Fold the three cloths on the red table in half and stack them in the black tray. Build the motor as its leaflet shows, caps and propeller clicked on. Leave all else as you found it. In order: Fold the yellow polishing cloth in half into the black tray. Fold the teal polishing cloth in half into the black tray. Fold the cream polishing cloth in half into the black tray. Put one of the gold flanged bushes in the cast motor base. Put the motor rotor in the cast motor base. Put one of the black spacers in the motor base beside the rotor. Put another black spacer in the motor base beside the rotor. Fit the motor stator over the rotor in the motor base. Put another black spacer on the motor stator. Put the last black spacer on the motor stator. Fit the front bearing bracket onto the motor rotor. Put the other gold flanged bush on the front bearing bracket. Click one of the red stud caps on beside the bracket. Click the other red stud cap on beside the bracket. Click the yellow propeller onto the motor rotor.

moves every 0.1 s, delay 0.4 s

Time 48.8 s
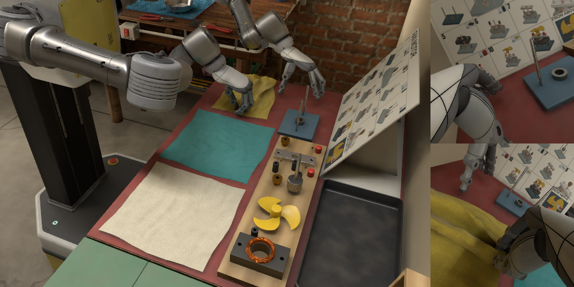C539 R515667497505600505592497461000t518544633i524559635m506562635r489555631e464601420 L564663512501596473408512538104t509510633i524389635m507388635r488387632e505613619

Rt501517493 L490499504
Rt501517493 L493500503
Rt501517493 L495503501
Rt501517493 L497506500
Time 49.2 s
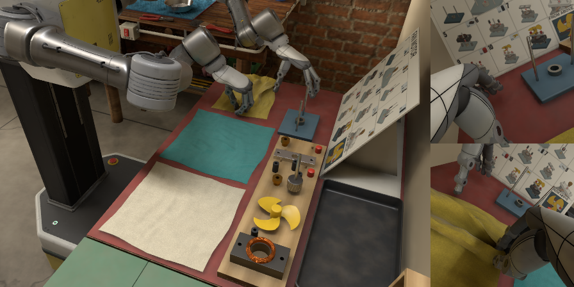C539 R515667498505600505592497461000t518544633i524559635m506562635r489555631e464601420 L560663515500596473408511538104t509510633i524389635m507388635r488387632e504613621

Rt501517493 L498507500
Rt501517493 L499505500
Rt501517493 L499502500
Rt501517493
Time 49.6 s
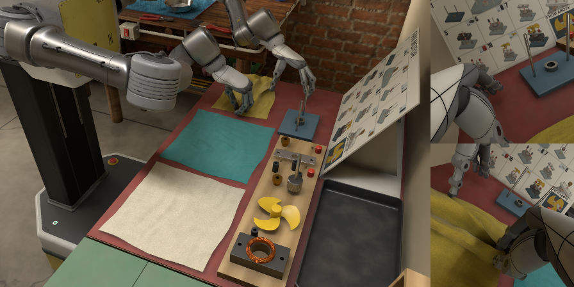C539 R515667497505600505592497461000t518544633i524559635m506562635r489555631e464601420 L557663516500596474408511538104t509510633i524389635m507388635r488387632e502613623

Rt501517493 L498500500
Rt501517493
Rt501517493
Rt501517493 L499500499
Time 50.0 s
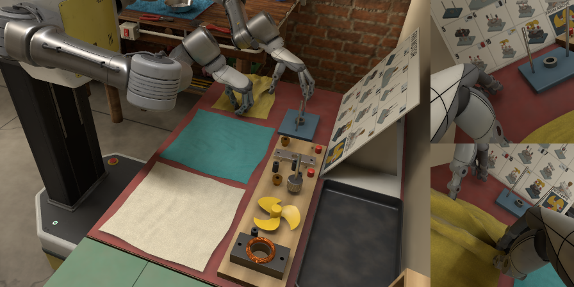C539 R515667497505600505592497461000t518544633i524559635m506562635r489555631e464601420 L557666516500596473408510538104t509510633i524389635m507388635r488387632e502614623

Rt501517493
Rt501517493
Rt501517493 L500500498
Rt501517493 L502500498
Rt501517493 L503500497
Rt501517493 L503499497
Rt501517493 L503499497
Rt501517493 L502499498
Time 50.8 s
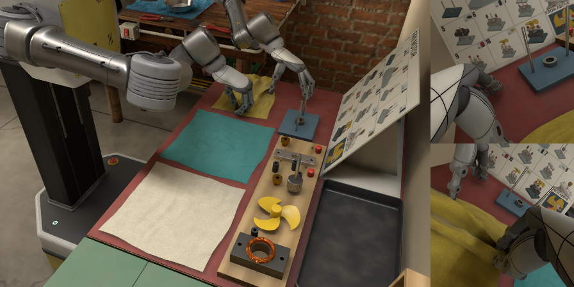C539 R515667498505600505592497461000t518544633i524559635m506562635r489555631e464601420 L557666516499597474408510539104t509510633i524389635m507388635r488387632e502614623

Rt501517493 Lt500497501
Rt501517493 Lt501496501
Rt501517493 L499500499
Rt501517493
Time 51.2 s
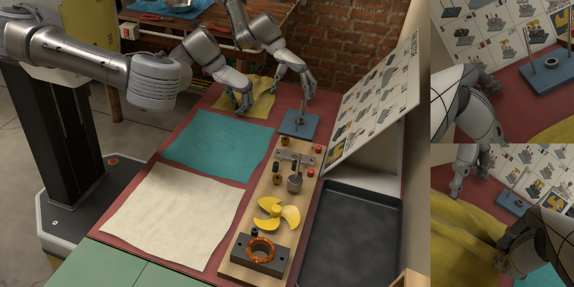C539 R515667497505600505592497461000t518544633i524559635m506562635r489555631e464601420 L558666515499596474408510538104t508512632i524389635m507388635r488387632e503615622

Rt501517493 L499499499t500497501
Rt501517493 L499496499
Rt501517493 L499494498
Rt501517493 L498491498
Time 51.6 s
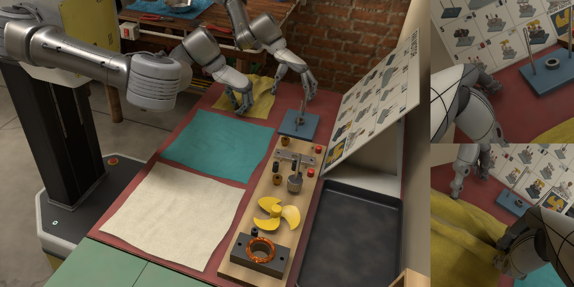C539 R515667498505600505592497461000t518544633i524559635m506562635r489555631e464601420 L559666515500596474408510538104t509511633i524389635m507388635r488387632e503615622

Rt501517493 L497492497t500501500
Rt501517493 L495494496t500502500
Rt501517493 L492497494e503499495
Rt501517493 L489498494
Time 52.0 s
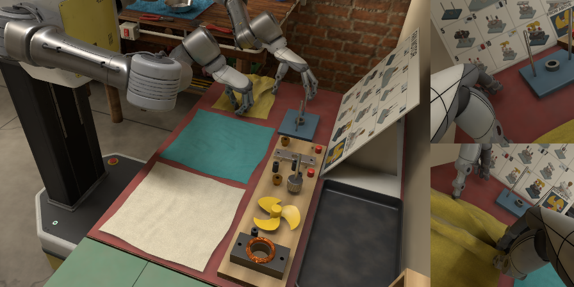C539 R515667497505600505592497461000t518544633i524559635m506562635r489555631e464601420 L559665515500596474408510538104t509508634i524389635m507388635r488387632e503614622

Rt501517493 L489499495t500501500
Rt501517493 L490500496
Rt501517493 L492502498
Rt501517493 L494505499
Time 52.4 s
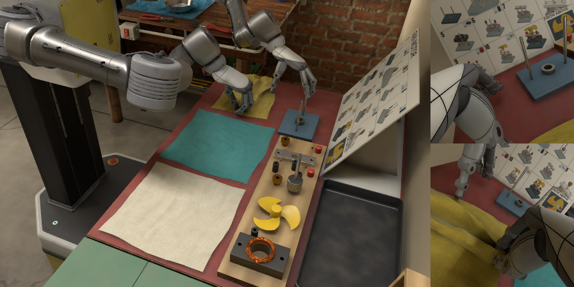C539 R515667497505600505592497461000t518544633i524559635m506562635r489555631e464601420 L557663513500596474408510538104t509509633i524389635m507388635r488387632e504613621

Rt501517493 L496507499
Rt501517493 L497507499
Rt501517493 L498504500
Rt501517493
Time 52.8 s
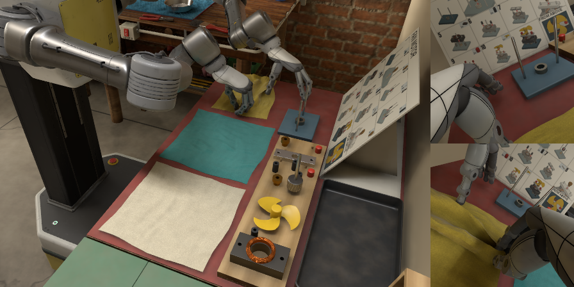C539 R515667497505600505592497461000t518544633i524559635m506562635r489555631e464601420 L553664512500596473408511538104t509510633i524389635m507388635r488387632e504614621

Rt501517493
Rt501517493 L501500499
Rt501517493 L502500499
Rt501517493 L503500498
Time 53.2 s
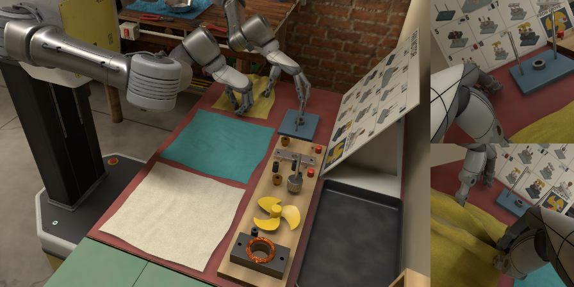C539 R515667497505600505592497461000t518544633i524559635m506562635r489555631e464601420 L552666512500596474408510538104t509510633i524389635m507388635r488387632e503616621

Rt501517493 L503500498
Rt501517493 L504500498
Rt501517493 L504499498
Rt501517493 L504499497t501496502
Rt501517493
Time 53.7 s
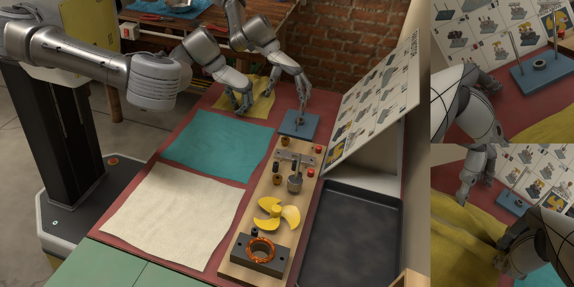C539 R515667497505600505592497461000t518544633i524559635m506562635r489555631e464601420 L553667511499596474408510538104t509512632i524389635m507388635r488387632e504616620

Rt501517493 Lt501495502
Rt501517493 Lt501494502
Rt501517493
Rt501517493 L500500499t501495502
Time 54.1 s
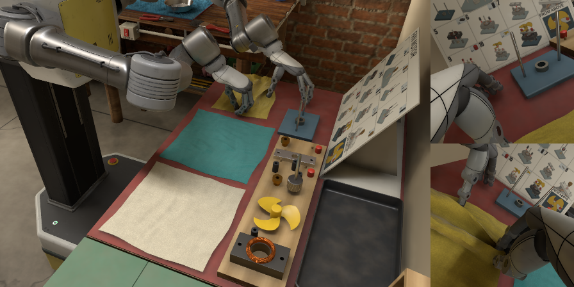C539 R515667498505600505592497461000t518544633i524559635m506562635r489555631e464601420 L555667511499597474408510538104t508513632i524389635m507388635r488387632e504616619

Rt501517493 L500498499t501495502
Rt501517493 L500496499
Rt501517493 L499493500t501495501
Rt501517493 L499491500
Rt501517493 L498492500t500502499i500499500r500501500
